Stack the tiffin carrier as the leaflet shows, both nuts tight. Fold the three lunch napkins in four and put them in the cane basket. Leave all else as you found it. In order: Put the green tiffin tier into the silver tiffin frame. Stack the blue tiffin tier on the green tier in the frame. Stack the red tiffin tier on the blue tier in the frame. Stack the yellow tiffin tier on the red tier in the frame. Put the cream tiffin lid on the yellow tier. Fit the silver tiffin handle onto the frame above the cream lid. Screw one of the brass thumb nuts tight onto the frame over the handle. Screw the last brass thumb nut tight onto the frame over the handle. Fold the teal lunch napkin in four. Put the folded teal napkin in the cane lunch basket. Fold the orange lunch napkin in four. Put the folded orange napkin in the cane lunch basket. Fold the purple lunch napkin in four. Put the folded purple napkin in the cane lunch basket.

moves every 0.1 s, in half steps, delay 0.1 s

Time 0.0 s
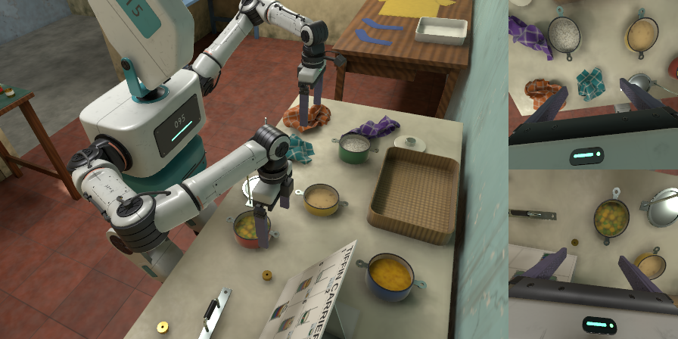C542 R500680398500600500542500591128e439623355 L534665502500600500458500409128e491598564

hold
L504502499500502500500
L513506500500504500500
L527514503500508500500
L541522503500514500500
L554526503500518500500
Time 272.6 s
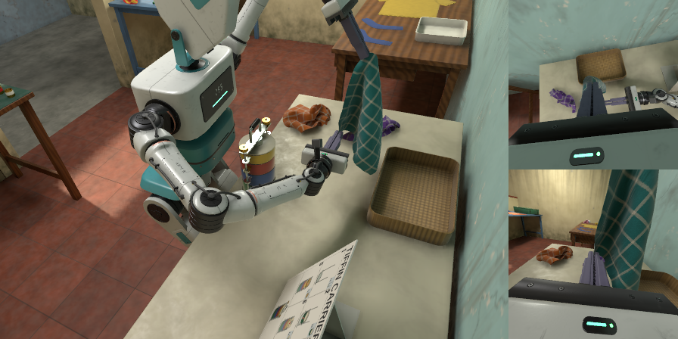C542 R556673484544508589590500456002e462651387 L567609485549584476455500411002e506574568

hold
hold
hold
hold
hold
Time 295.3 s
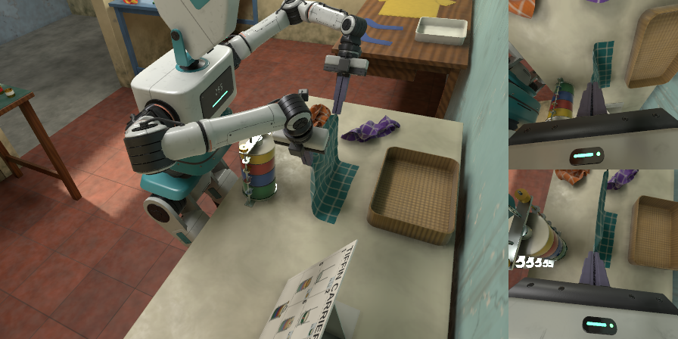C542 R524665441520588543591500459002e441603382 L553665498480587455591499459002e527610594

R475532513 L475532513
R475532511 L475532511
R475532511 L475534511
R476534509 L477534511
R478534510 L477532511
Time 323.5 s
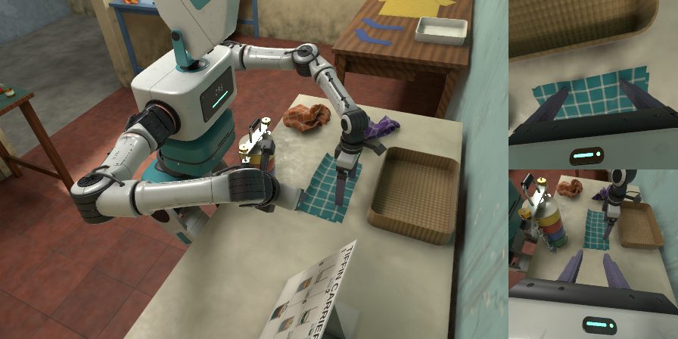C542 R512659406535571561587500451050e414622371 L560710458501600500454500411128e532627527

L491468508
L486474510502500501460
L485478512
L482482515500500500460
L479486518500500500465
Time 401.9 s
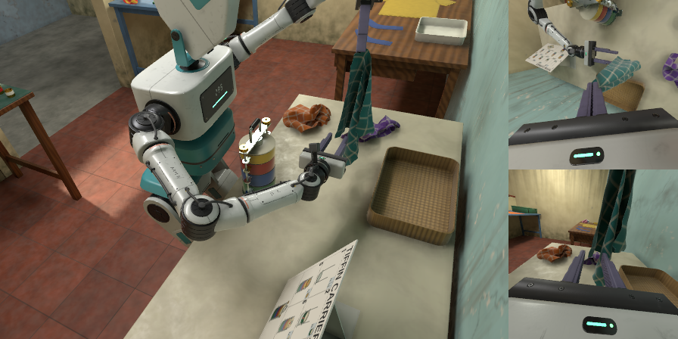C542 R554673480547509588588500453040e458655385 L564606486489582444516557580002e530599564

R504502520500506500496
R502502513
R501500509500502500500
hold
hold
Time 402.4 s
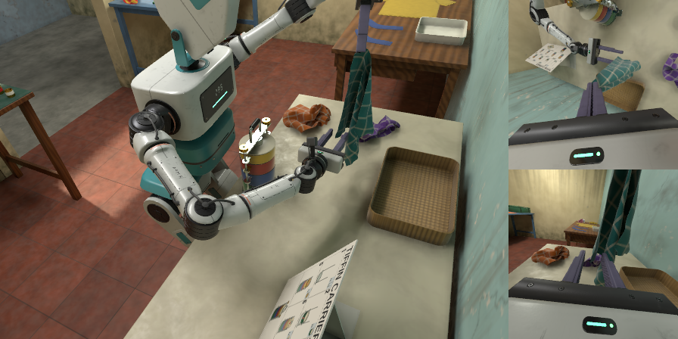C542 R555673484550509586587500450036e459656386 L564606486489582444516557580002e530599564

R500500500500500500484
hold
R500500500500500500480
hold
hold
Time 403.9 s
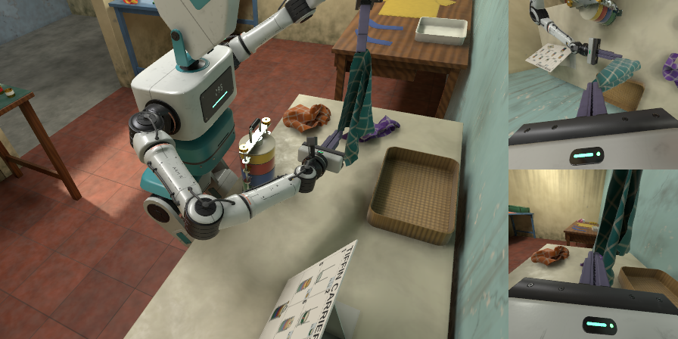C542 R555673484550509586586500450002e459656386 L564606486489582444516557580002e530599564

R499496496499500502500 L500500500499498502500
R499492491497500503500 L502500501501496503500
R496484486492500504500 L504500501503492505500
R496478482490498505500 L504502501504490508500
R496474475487498506500 L503504503505486510500
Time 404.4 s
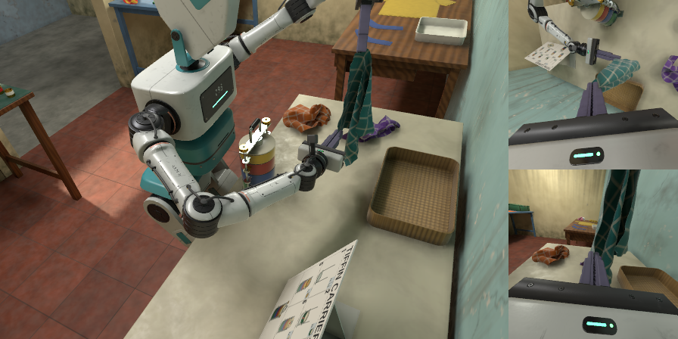C542 R555670482550513586586500450002e459648384 L565606486489582444511557582002e529598563

R495470471485498508500e494422487 L507504504504482512500
R496466469485498508500e494418494 L507506504504482512500e499492497
R496466469485498508500 L507506504506480513500
R494468466485498508500 L508508503506480513500
R495470465484498509500 L509510503506480513500
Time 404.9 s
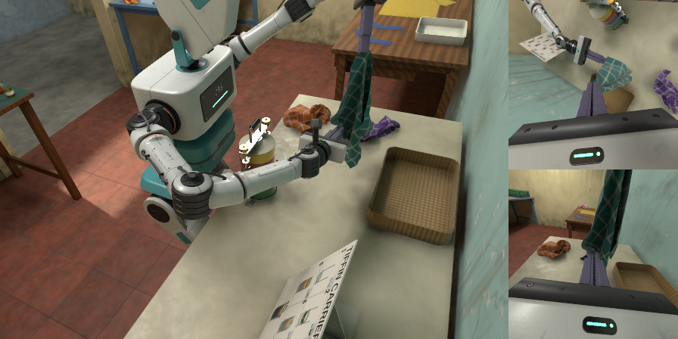C542 R553661474547528584587499452002e456628382 L566608487489584446490553584002e529597562

R499470466482498509500 L509512503506480515500
R497470470482498509500 L509512503506480515500
R497472470484498509500 L509512503506480513500
R498474468485498508500 L509512503506480513500
R498474468485498508500 L510514501506480513500
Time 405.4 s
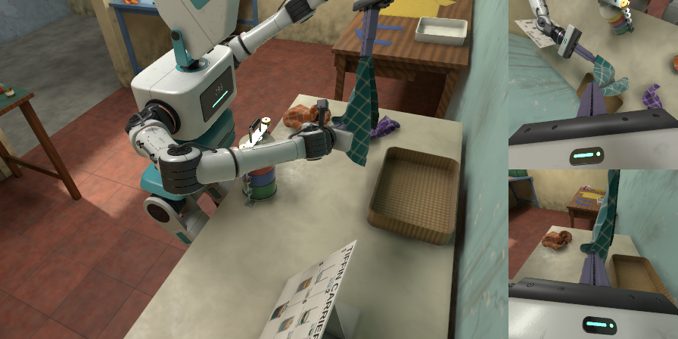C542 R553653464542545579588499453002e454613384 L569611488488585449467545583002e529598560

R498476468482498509500 L510516501506480515500
R498476468482498509500 L509518503506480515500
R500478468485500508500 L509518503504482512500
R500478468485498508500e503464522 L510518501504482512500
R500480468482498509500 L512520502506480513500
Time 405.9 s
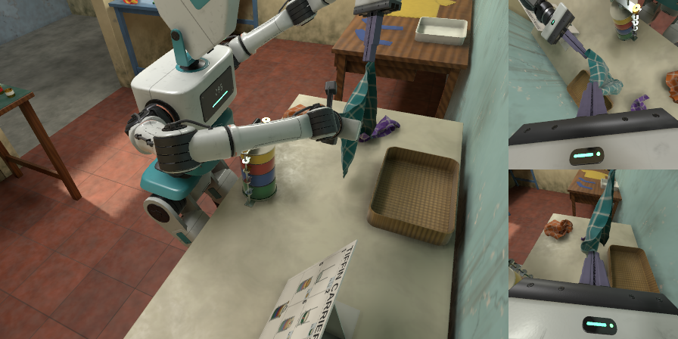C542 R552647455537559571589499454002e454603389 L572616489486586451447536577002e530599558

R502480469482498509500 L512522502506480515500
R502482469485498508500 L512522502506480515500
R502484469485498508500 L512522502506480513500
R503484467485498508500 L510524501506480513500
R502482469484498509500 L512526502506480513500
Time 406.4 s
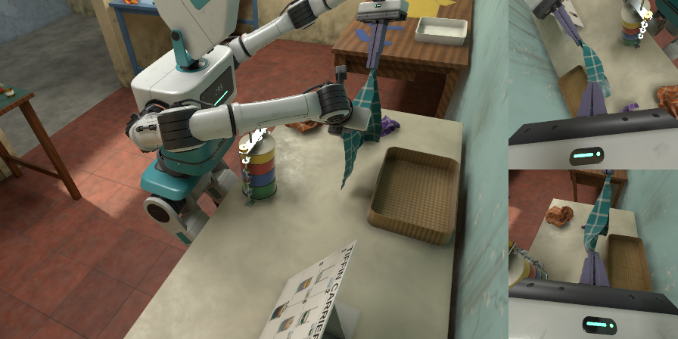C542 R553641446531572562590499457002e458597396 L575622489484587453429523566002e532602556

R504486470482498509500 L514526503506480513500
R504488468483498507500 L512528502506480515500
R504488468485500508500 L512528502504480514500e505506497
R504490470485500508500 L513528500504482512500
R505492472485498508500 L512526502505482510500
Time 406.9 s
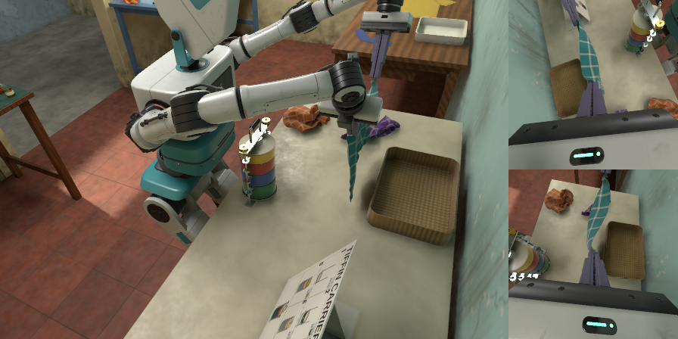C542 R554637437524583550591500458002e464595404 L579629490481587454415510552002e533604554

R504494476487498506500 L512524502505484510500
R504496480490498505500 L510522501503488509500
R503496486492500504500 L506516500503492505500
R501496492495500503500 L504508499503494503500
hold
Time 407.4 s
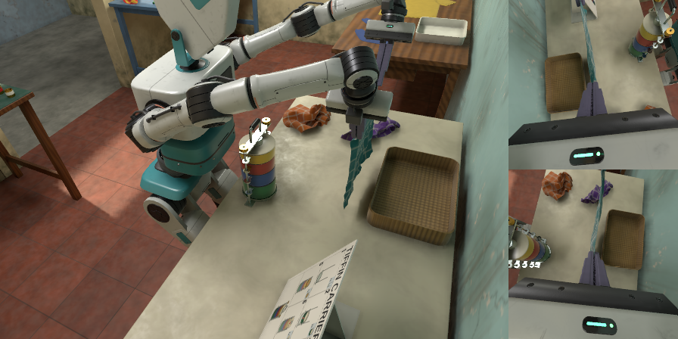C542 R555636432519589542591500459002e470595410 L581635490480587455409501542002e534607552

hold
hold
L499500502
hold
R501500498 L500500500
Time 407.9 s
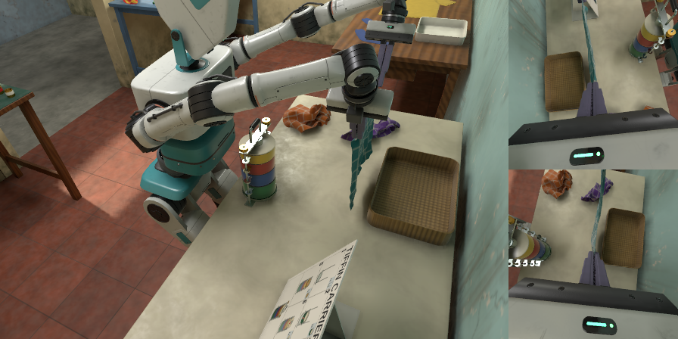C542 R554636432519589542591500459002e470595410 L581635490480587455409500541002e534607552

hold
hold
hold
hold
hold
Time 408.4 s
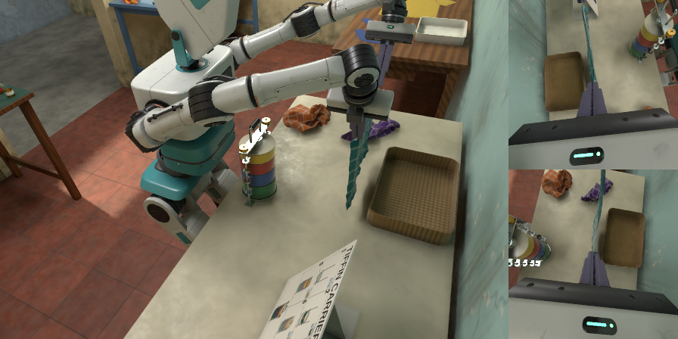C542 R555636431519589542591500459002e470595410 L581635490480587455409500541002e534607552

hold
hold
hold
hold
hold
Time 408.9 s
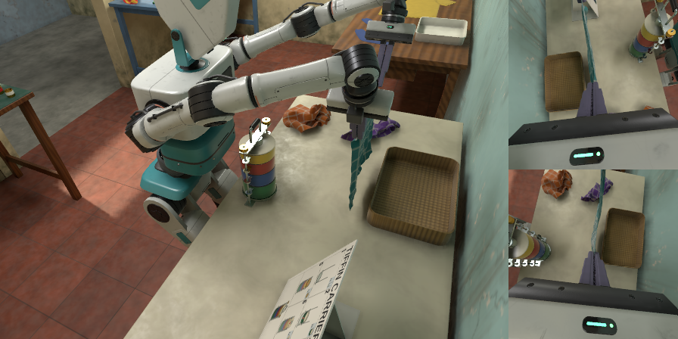C542 R555636431519589542591500459002e470595410 L581635490480587455409500541002e534607552

hold
hold
hold
R502502501 L503502499
R504506499 L504506499
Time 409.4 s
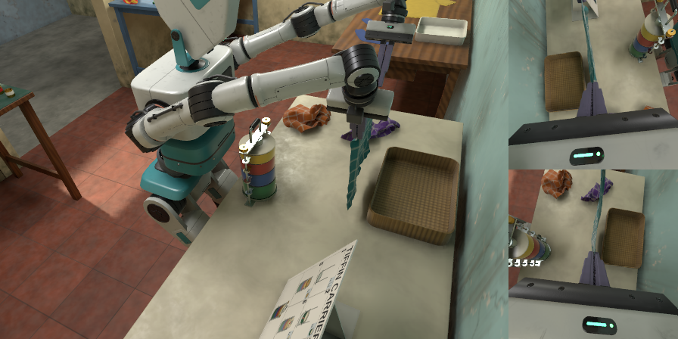C542 R555636432519589542591500459002e470595410 L581635490480587455409500541002e534607552

R508510496 L507510498
R508514496 L509512497
R508516496 L508516496
R506516496 L506518496
R504516499 L504516499
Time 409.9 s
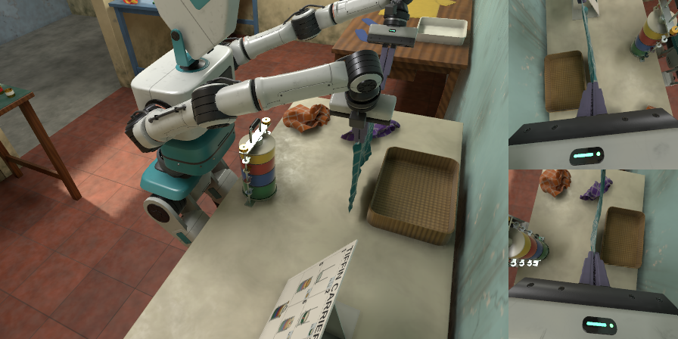C542 R557639431519589542591500459002e472598410 L583639489480587455409500541002e534609550

R500518500 L502516501
R497518501 L497518501
R493516502 L495518503
R491516503 L490516505
R487518506 L487516506
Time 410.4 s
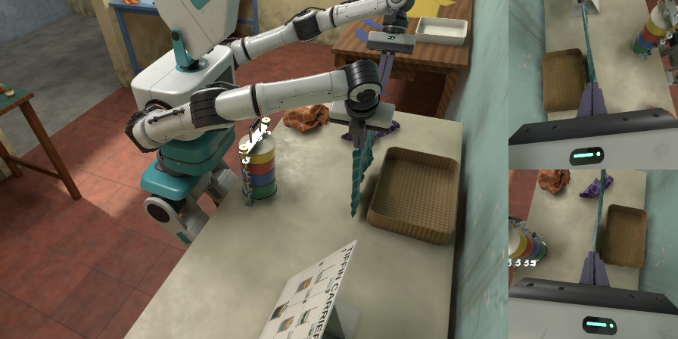C542 R556644431519589542591500459002e469598407 L583644489480587455409500541002e536612557

R483518507 L482518509
R480520508e475486485 L480522510
R478522510e474488483 L477522511e499508548
R473524512e475498475 L475524513e497508547
R470526513e473506468 L473526512e497512547
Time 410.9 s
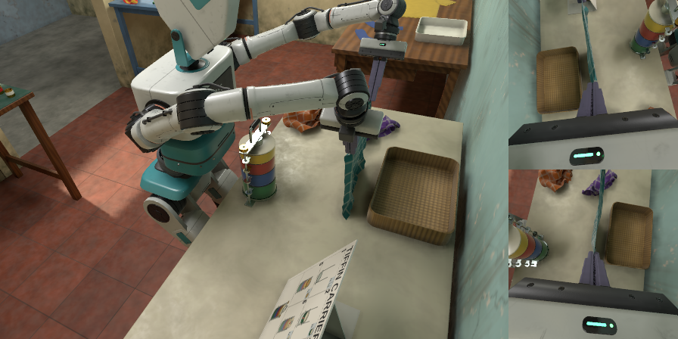C542 R551650433519589541591500459002e462595401 L577649492480587455409501541002e536615570

R468528513 L470530515e497516547
R465530516 L465532516e494518549
R463534517 L463534517e489518551
R460538518 L460538520e490520549
R456542519 L457542522e487520551
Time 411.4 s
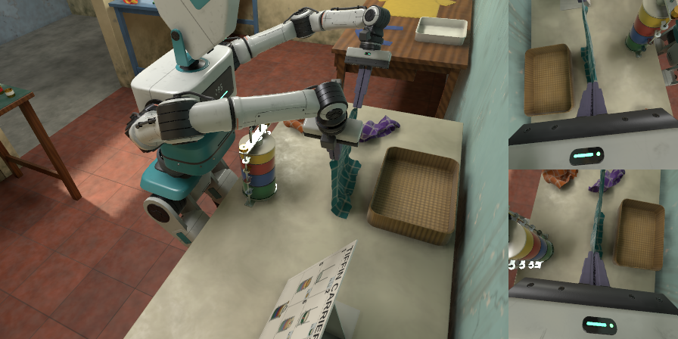C542 R541659438519589541591500459002e454596394 L568658496480587455409501541002e534619584

R453546520 L455546521e485522550
R451550522 L453550522e484524549
R451556522e475520473 L452556524e482524549
R451556522e478526472 L450558523e480522548
R453554520e482518479 L453554520
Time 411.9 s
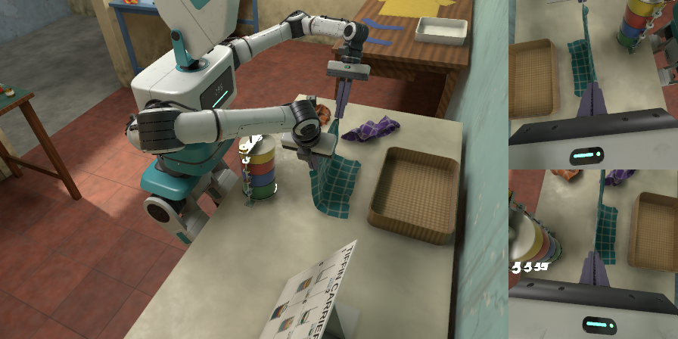C542 R528673444519589541591500459002e446599387 L555673502480587455409501541002e529626598

R458548518e487518483 L460548518
R470536513e492520485 L472536516
R482522509e496518488 L482522509
R491510503 L492510504
hold
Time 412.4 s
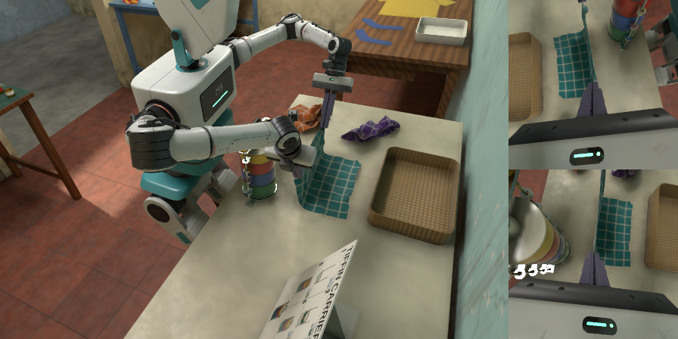C542 R519683447519589541591500459002e443603383 L546682506480587455409501541002e525629603

R500500500
L500500500
hold
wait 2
R505502497 L504502499
R510506495497500501500 L509506497
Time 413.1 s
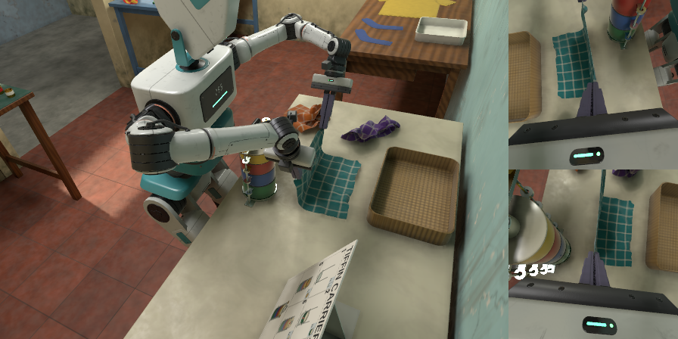C542 R519683447519589542591500459002e444603384 L546683506480587455409500541002e526629603

R518510491 L518510491
R523514487495500503500 L523512489
R528516484495500503500 L525516487
R530518485496500501500 L530520487
R530522485496500501500 L530522487
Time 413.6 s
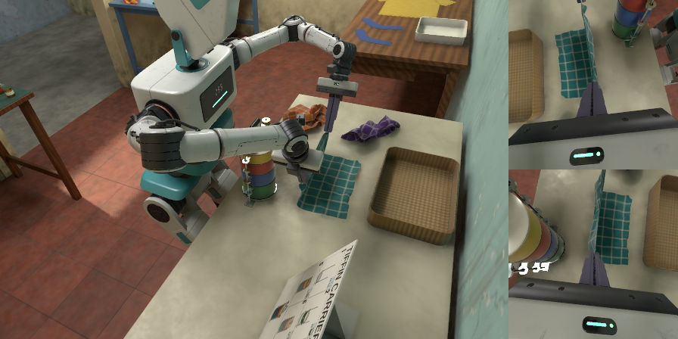C542 R526687444517591538591500459002e450605386 L553687503480587455409500541002e529630598

R531524483495500503500 L530522487
R531526483495500503500 L530524487
R530526485496500501500 L530526487
R530526485494500500500 L528528486
R531528483493500502500 L528528486
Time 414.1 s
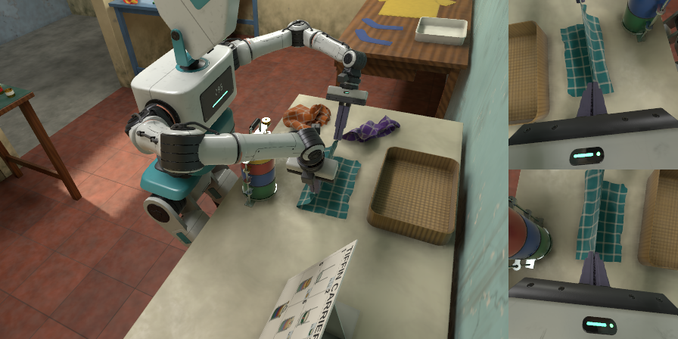C542 R534693440515593535591500459002e458608389 L560693500479587455409500541002e532633592

R528530484495500503500 L528528486e509508478
R528530484496500501500 L528528486e510508476
R528530484496500501500 L527530488e511512474
R528532486495500503500 L527532488e510514476
R528532486495500503500 L525532487e508512475
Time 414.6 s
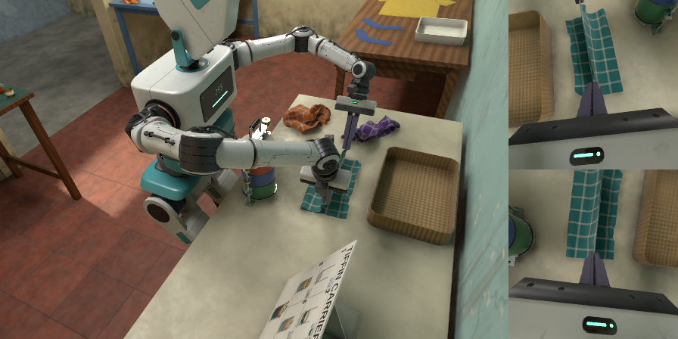C542 R542702436513594530591501459002e467614393 L567701496479587455409500541002e536637585

R525532487494500500500 L525530487e506512477
R523530489494500500500 L523530489e505514478
R521526488496500501500e522514518 L520526492e505512478
R513520492497500501500 L513518494
R510512495 L508512496
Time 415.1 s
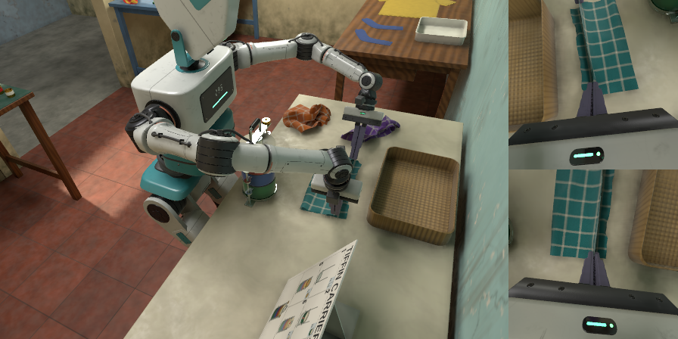C542 R548710432511596526591500459002e473619398 L574709493480587455409500541002e537640578

L505506497
hold
hold
hold
R505500497499500502511 L504500499500500500511
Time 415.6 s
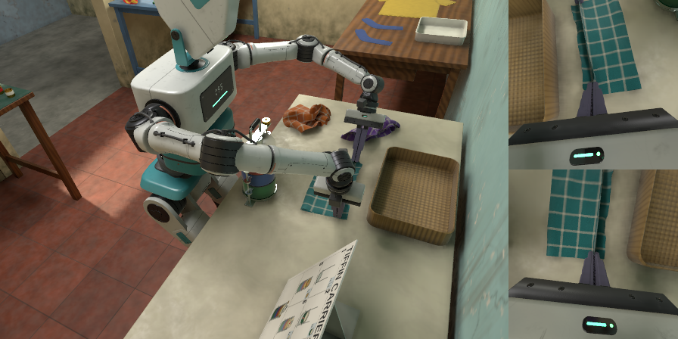C542 R549711432511596525591500459002e473619398 L574710492480587455409500541002e538640577

R510500495499500502523 L508500496500500500523
R510500495500500500500 L510500495
R509498497501500498530 L510498495500500500524
R509498497 L510498495
R510498495500500500513 L510498495500500500512
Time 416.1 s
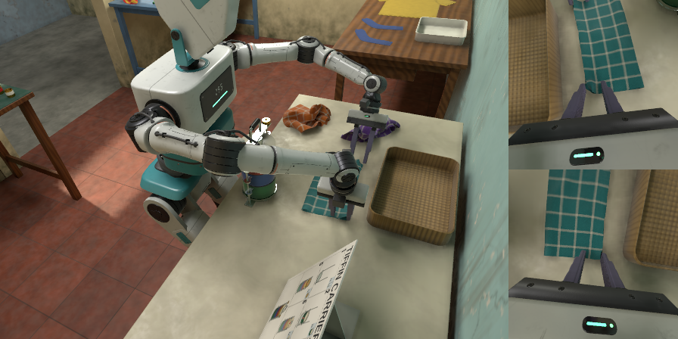C542 R552711431511596525591500459037e475621400 L577710491480587455409500541038e538641575

R510496495 L510496495
R509496497 L509496497
R507498498
hold
L501500498
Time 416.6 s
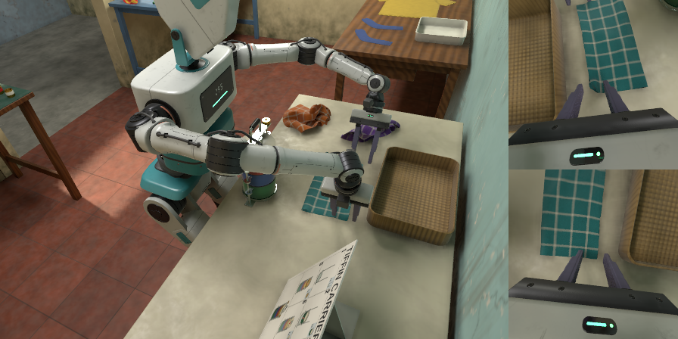C542 R554710430511596525591500459050e476622401 L579709490480587455409500541050e539641573

hold
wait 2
R498494499 L500494500500496500500
R498488499503502499500 L499488502502492501500
R499480497505502497500 L499480502506486502500
R499474497505502497500 L499472502507480504500
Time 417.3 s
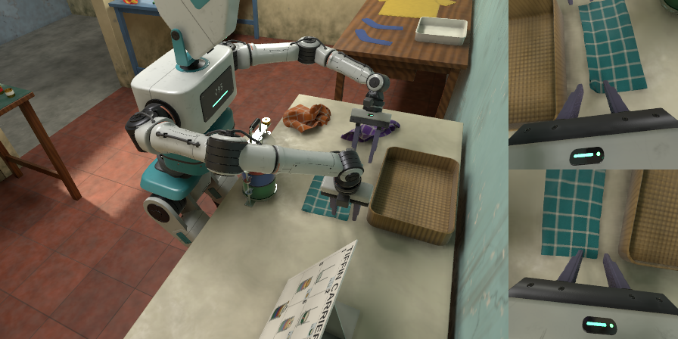C542 R554708430512596526591500459050e475621399 L579708491482587455407500537050e538639574

R496468494506502496500 L499468504507474504500
R494462494508504496500 L496466505509472503500e497468514
R494460494510504495500 L494466504511470504500e497460509
R492462493510504495500 L494470504511470504497
R489462490509504497500 L494474506511470506500
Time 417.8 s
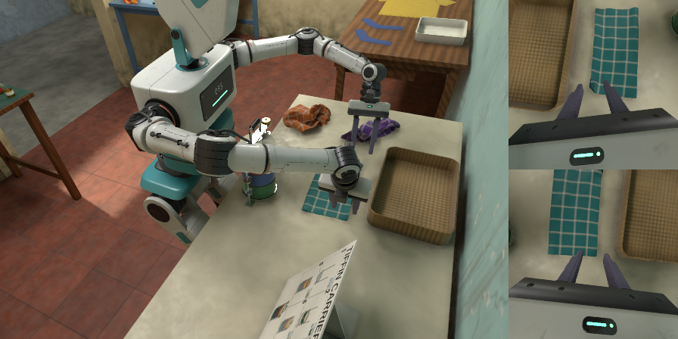C542 R552699428517593533590499456050e468617394 L578699492490591459401494512050e537631577

R489460490508502496500 L493474508511468506500
R487462489508502494500 L491478508511468504500
R485462489510504495500 L491482508511470504500
R483464488510504495500 L489486507511470506500
R482464485510504495500 L489490507511470506500
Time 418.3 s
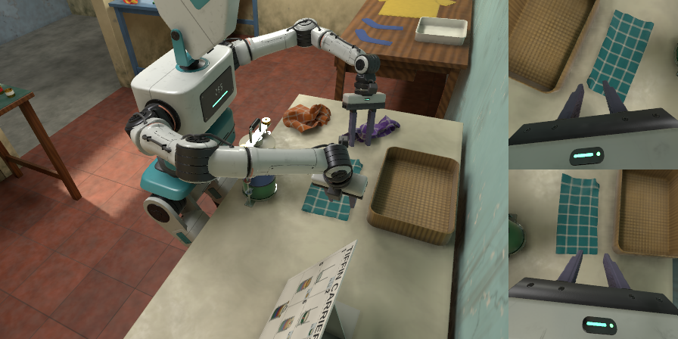C542 R548688425523589540588499453050e459615387 L576693494497594467402490481047e536624579

R480464485510502495500e464488482 L487492508511470504500
R478466484508502496500e464490482 L487494508511468504500e496474494
R478466484508504496500e465498480 L487496508511468504497
R477466482510504495500e460496480 L487500506511470506500
R473466480510502495500e458500480 L487504508511470506500
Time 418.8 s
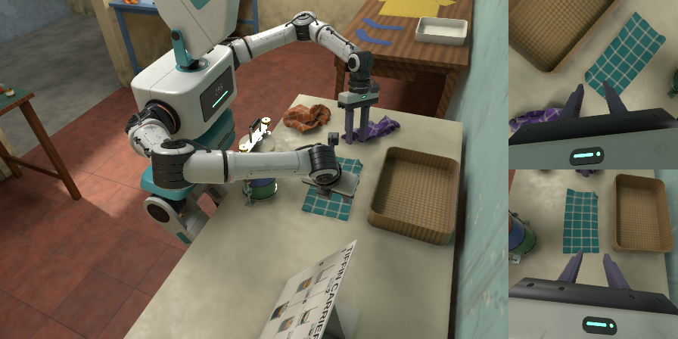C542 R543678421528584546586499450050e448613381 L572691496502597477413490452047e536619577

R471468480508502496500 L487504508511468504500
R469468479508504496500 L487508508511468504500
R470468477510504495500 L487510506509470503500
R468468477510502495500 L487512506511470504500
R466468476509502497500 L489514507511470506500
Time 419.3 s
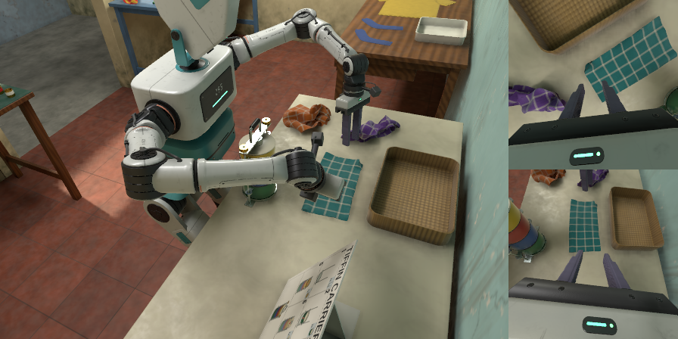C542 R534669415534578553585499447050e435614376 L569693498503599488432493427044e536616573

R466470476508502496500 L489518507509470505500
R466472476508504496500 L489520507509470503497
R467474479508504496500 L490518505509474503500
R473480480508502496500 L492516504509478503500e501494479
R480486485 L495512503506484502500
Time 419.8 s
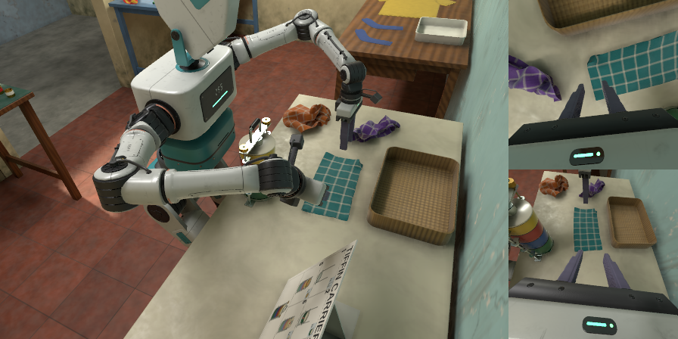C542 R525661408539572557583500444050e423617373 L566698500501600498455499411041e536615568

R488492492503500499500 L498506499502490501500
R494496498 L497504501
hold
R500500500 L500500500
hold
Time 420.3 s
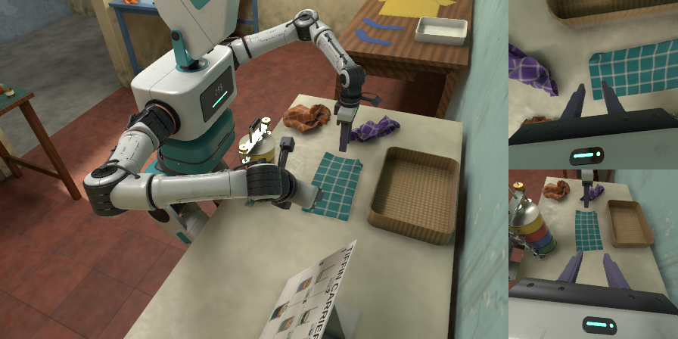C542 R523659406540571558583500444050e421618372 L565699500501600500460500408041e536615568

hold
L501504498
L501512498
L501522498499500502500
L501530496499502502500
L500536494497502501500
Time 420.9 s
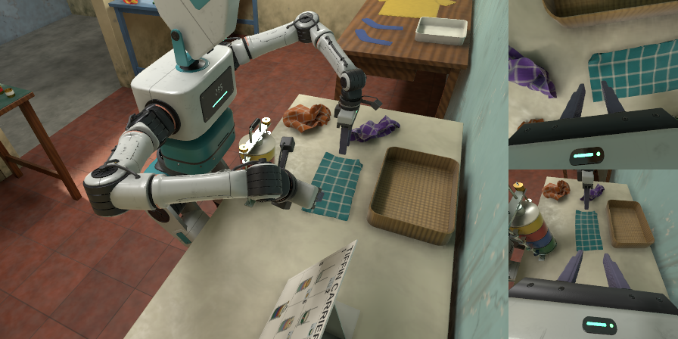C542 R523659406540571558583500444050e421618372 L565703499500600499460499408041e537618567

L499538496
L501532496
L499528496
L499522497498502499500
L500516500e501502498
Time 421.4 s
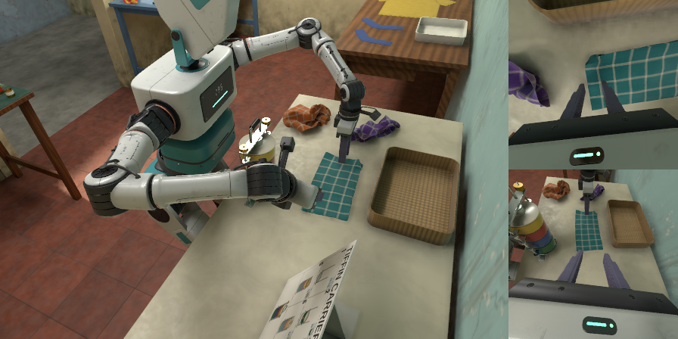C542 R523659406540571558583500444050e421618372 L565712498500600498459498409041e538622566

L502512501500500500500
L501508498
L500506500
L499504502
hold
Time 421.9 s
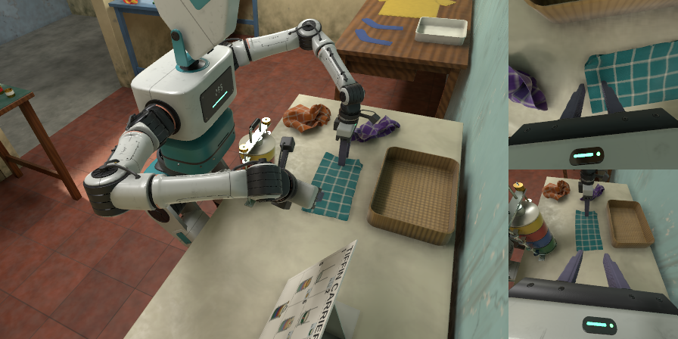C542 R523659406540571558583500444050e421618372 L565714498500600498459498409041e538623565

L500504500500500500496
hold
L499504497500500500491
L497504495
L497504495499500502489
L497504497
L497504495500500500494
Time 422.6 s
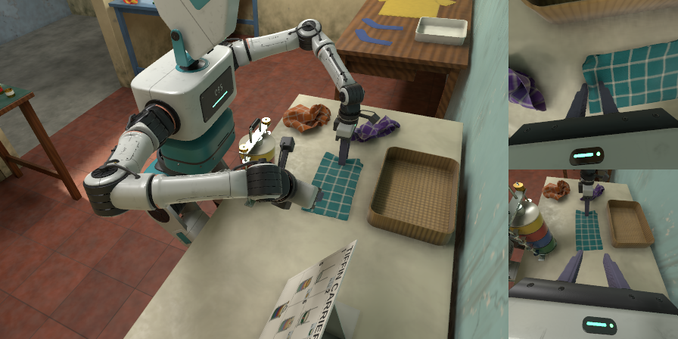C542 R523659406540571558583500444050e421618372 L565714497499600497459497409027e538623565

L496504494500500500500
L497504495500500500496
L497504495
L497504495499500502495
L497504495
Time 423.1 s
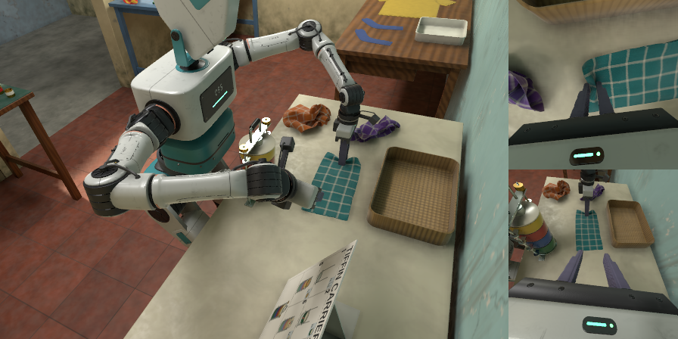C542 R523659406540571558583500444050e421618372 L564714495499600497459497409013e539623564

L497504497500500500494
L496504494500500500494
L496504494
L496504494
hold
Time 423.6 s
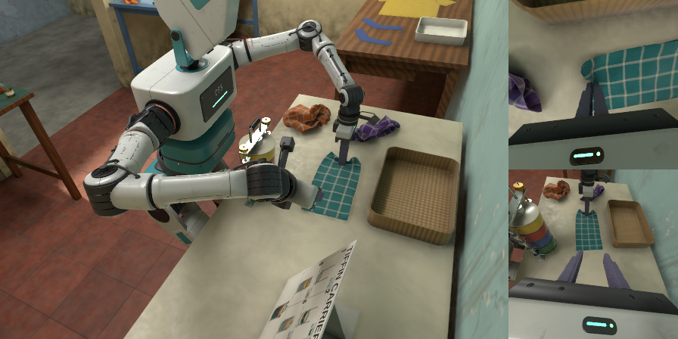C542 R523659406540571558583500444050e421618372 L564714494499600496459496409005e539623563

hold
L498504499
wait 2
L499500497
L499496497
L497488497500500500495
L496478494
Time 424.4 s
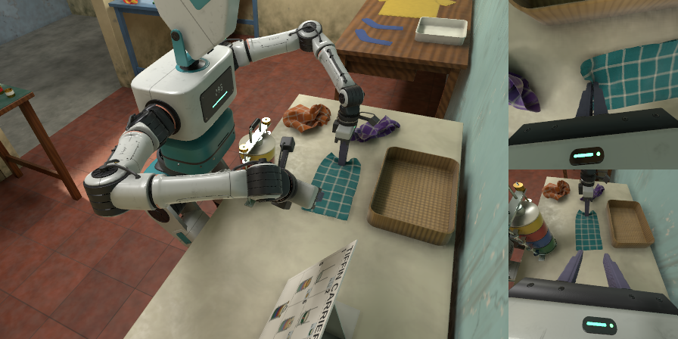C542 R523659406540571558583500444050e421618372 L563713494499600496459496409004e538623563

L496470492
L497464491
L496458488e495478496
L494452487e494472494
L492446485e492470493
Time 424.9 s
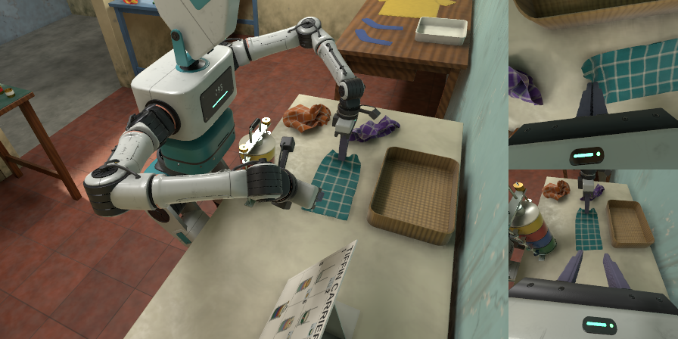C542 R523659406540571558583500444050e421618372 L562702491499600496459496409003e537617562

L493442483
L491438482
L491436482
L491438482
L492438480
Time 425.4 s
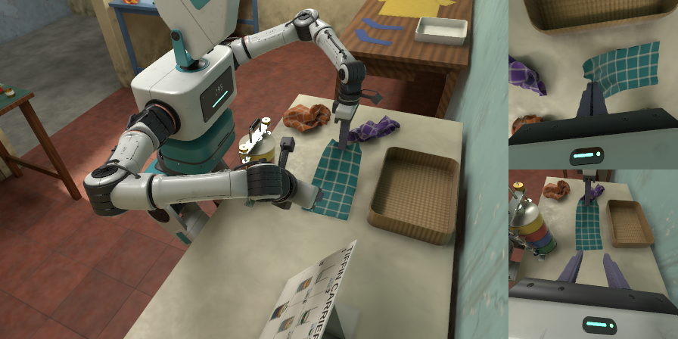C542 R523659406540571558583500444050e421618372 L560686486499600496459496409003e535610559

L492438479e487470481
L494438479e486470479
L492438479e486474479
L492440479e486476479
L494440479500502500500
